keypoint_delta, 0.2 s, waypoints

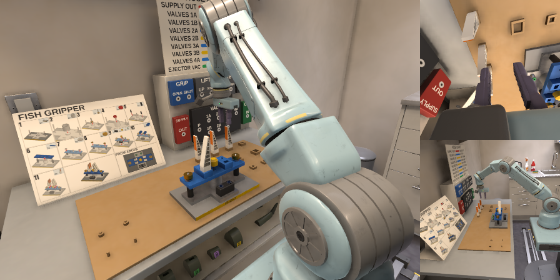R 34 246 824, 1 100 -1, 60 -1 -80, 33. Base. Camera 410, -2 37 93, 100 6 0

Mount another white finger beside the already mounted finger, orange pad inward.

R510510544501500502501500502 B500500500
